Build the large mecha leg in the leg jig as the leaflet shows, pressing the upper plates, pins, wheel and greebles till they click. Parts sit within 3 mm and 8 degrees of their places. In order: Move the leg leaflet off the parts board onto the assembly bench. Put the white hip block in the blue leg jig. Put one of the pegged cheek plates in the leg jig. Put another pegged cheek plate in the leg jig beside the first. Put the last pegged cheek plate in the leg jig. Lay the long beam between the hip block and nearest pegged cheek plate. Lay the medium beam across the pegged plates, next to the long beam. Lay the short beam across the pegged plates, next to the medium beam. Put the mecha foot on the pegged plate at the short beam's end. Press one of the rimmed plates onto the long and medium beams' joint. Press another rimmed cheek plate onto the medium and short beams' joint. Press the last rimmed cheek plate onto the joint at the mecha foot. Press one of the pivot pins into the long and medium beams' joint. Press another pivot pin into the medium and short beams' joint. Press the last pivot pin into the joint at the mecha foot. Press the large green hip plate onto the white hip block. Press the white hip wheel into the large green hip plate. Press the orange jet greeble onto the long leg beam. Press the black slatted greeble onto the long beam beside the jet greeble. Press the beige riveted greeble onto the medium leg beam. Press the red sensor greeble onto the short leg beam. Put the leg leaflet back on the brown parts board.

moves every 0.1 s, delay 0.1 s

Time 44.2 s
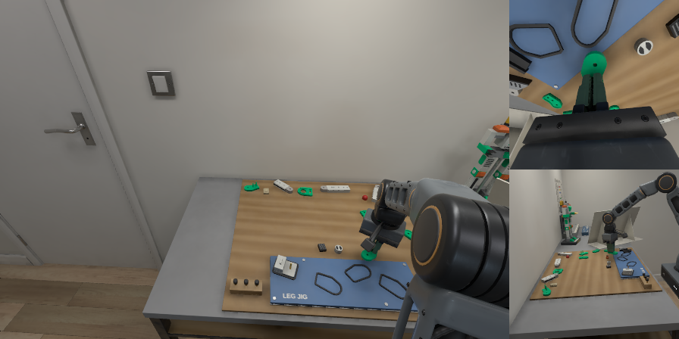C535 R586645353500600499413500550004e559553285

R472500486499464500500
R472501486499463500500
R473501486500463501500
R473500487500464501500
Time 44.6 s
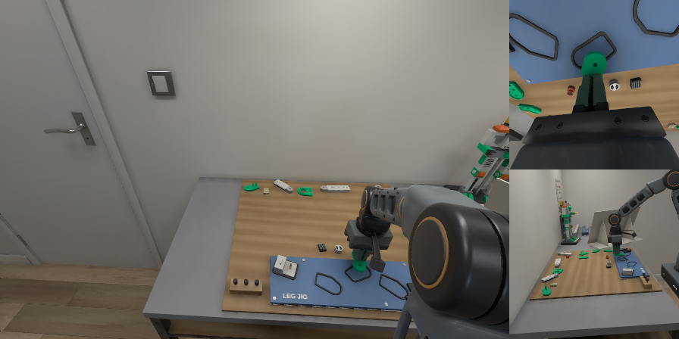C535 R573645346500600499400500496004e554550278

R472500487500464500500
R472501486500463500500
R473500486499464500500
R475500487499466501500
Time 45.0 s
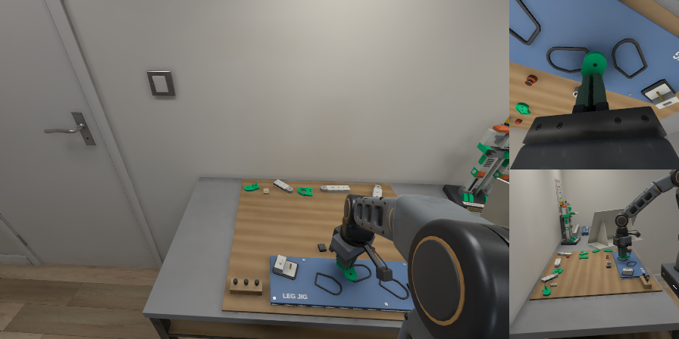C535 R561646340500600499417500444004e550548271

R477501489500470501500
R480502490500474501500
R485504492500480500500
R489507494500485500500
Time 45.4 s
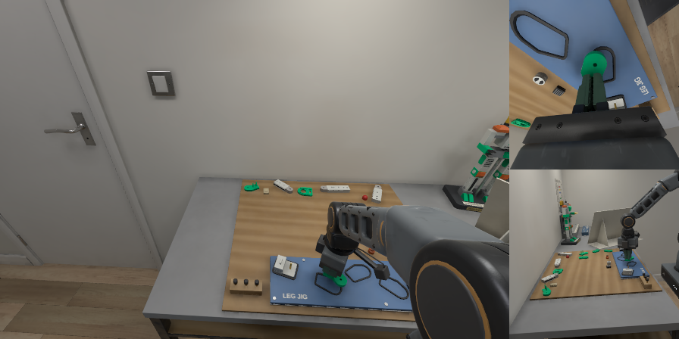C535 R551646335500600499452499412004e548547267

R494507497500491500500
R498505499
R500502500
hold
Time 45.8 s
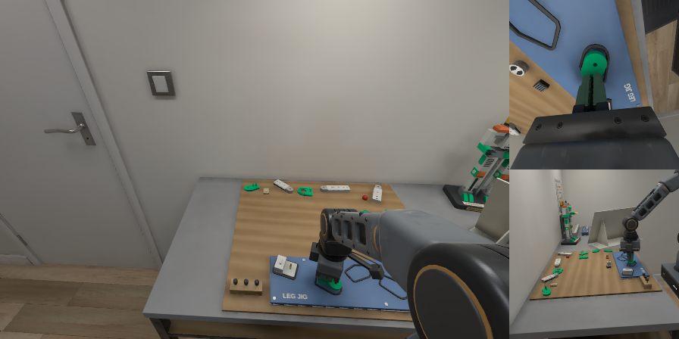C535 R548649333500600499466499406004e547547267

hold
R500500500
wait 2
R500503500
R499507500499500501500
R499507500
